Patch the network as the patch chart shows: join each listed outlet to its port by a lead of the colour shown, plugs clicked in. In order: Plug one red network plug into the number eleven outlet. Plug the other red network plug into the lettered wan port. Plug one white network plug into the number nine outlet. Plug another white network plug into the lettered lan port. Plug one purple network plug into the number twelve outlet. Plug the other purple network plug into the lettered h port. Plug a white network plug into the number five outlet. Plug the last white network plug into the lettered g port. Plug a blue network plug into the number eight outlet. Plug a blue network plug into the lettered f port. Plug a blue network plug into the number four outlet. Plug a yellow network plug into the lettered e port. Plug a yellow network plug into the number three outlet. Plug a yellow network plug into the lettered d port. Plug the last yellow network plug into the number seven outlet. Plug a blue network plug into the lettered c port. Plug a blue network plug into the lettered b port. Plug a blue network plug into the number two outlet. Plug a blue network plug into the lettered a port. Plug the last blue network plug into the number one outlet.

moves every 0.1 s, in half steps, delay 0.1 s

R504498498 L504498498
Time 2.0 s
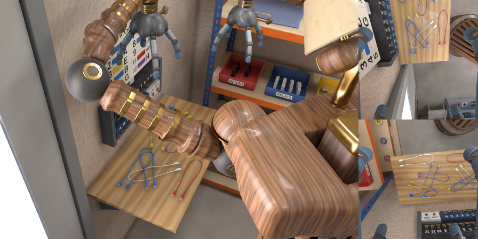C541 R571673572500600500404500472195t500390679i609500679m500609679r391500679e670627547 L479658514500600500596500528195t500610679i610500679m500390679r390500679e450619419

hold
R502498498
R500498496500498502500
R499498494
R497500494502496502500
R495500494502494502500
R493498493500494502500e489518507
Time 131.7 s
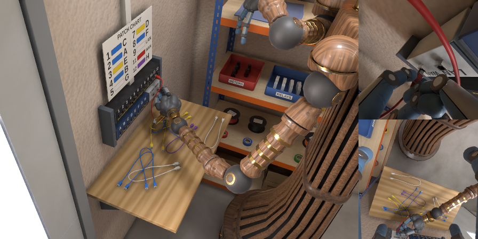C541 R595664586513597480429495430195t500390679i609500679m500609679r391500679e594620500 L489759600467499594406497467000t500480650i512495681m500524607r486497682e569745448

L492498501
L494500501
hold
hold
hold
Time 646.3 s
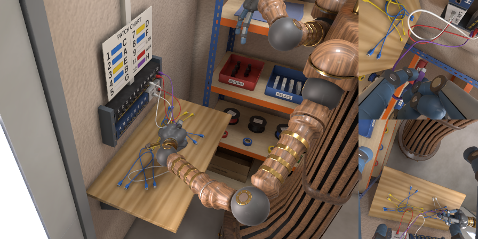C541 R595664586513597479429495430195t500390679i609500679m500609679r391500679e594621501 L508756528511532594408467522000t500479649i512499681m500524605r486500681e563698385

L479504512511466491500
L479504516511466491500
L480506520513464493500
L480506522513464493500
L480506522514466495500
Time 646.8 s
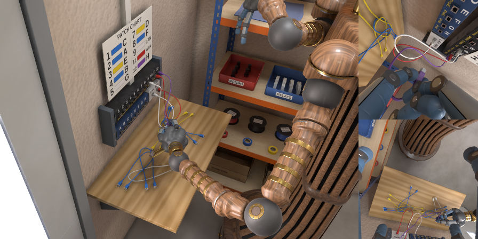C541 R595664586513597479429495430195t500390679i609500679m500609679r391500679e594621501 L500757531482521596404475488000t500479649i512499681m500524605r486500681e575711385

L480506522514466495500
L480506524514466495500
L479506530512468497500
L475506540512472499500
L471504555508478499500
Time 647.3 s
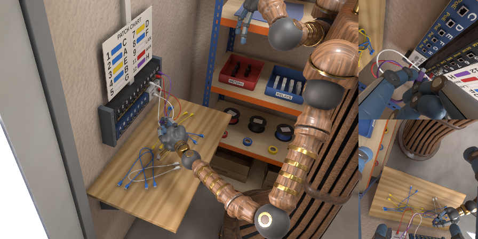C541 R595664586513597480429495430195t500390679i609500679m500609679r391500679e594621500 L493759537454511588412484456000t500479649i512498681m500524605r486500681e587729394

L468502567506484499500
L469500575
L471498579500496500500
L478498574
L488498565
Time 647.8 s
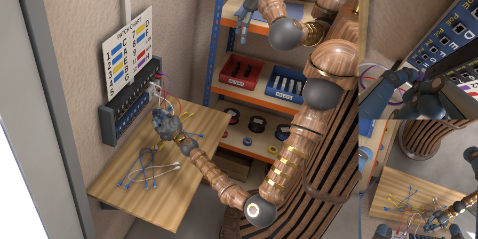C541 R594664586513597480429495430195t500390679i609500679m500609679r391500679e594621500 L483759555444507582418487445000t500479649i512498681m500524605r486500681e581740412

L495496553
L500496542
L503496530500500500500
L502498520
L501498510
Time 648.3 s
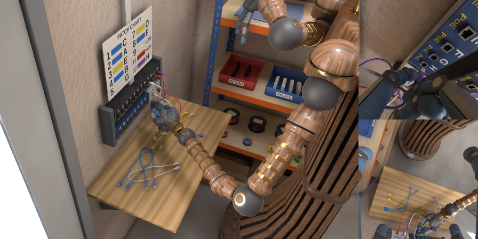C541 R595664586513597480429495430195t500390679i609500679m500609679r391500679e594621500 L480759568443507582418487444000t500479649i512498681m500524605r486500681e573742421

L502498504
hold
L504498502
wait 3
L502498502
hold
hold
L502498502498500504500
